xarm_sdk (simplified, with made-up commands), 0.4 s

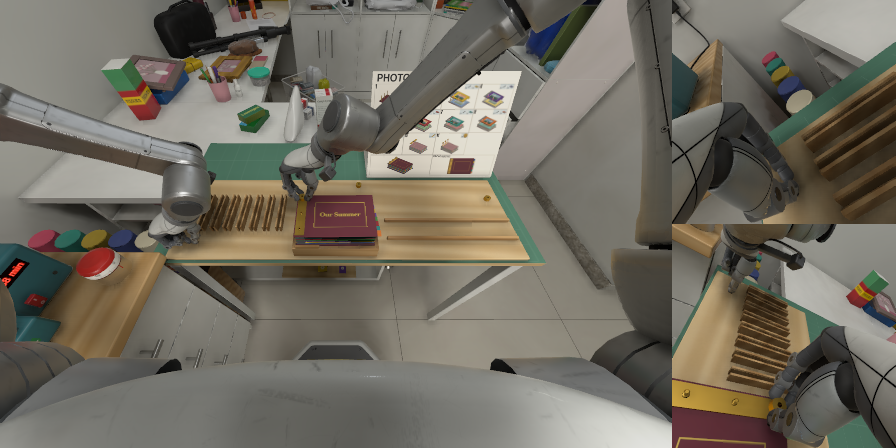R 509 84 116, -1 0 -100, 37 93 0, 8, tips 17 38 134, 26 63 135, 7 61 135, -11 46 60. L 431 385 23, 0 0 -100, 0 -100 0, 0, tips 18 -43 132, 18 -59 133, 7 -47 79, -11 -44 69. Base. Head 0 55. Camera 126 0 537, 57 0 -82, 0 -100 0
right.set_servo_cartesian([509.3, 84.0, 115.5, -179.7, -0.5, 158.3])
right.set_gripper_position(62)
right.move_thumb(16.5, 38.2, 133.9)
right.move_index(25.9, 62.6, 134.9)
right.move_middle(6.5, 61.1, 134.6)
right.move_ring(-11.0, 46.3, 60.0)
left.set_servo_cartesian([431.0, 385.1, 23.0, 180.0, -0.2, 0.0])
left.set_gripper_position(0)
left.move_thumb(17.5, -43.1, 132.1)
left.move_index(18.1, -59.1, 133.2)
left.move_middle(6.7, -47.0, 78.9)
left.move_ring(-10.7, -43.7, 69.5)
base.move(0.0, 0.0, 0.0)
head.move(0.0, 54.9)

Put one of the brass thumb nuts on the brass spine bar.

right.set_servo_cartesian([509.9, 86.1, 116.0, -179.9, 0.1, 115.2])
right.set_gripper_position(0)
right.move_thumb(17.7, 55.1, 128.1)
right.move_index(24.3, 54.9, 132.4)
right.move_middle(6.5, 56.1, 132.6)
right.move_ring(-10.9, 45.7, 60.3)
left.set_servo_cartesian([430.8, 385.8, 18.0, 179.9, 0.0, -0.1])
left.set_gripper_position(32)
left.move_thumb(16.7, -36.6, 134.1)
left.move_index(17.0, -65.6, 135.2)
left.move_middle(6.6, -47.0, 79.0)
left.move_ring(-10.7, -43.7, 69.2)
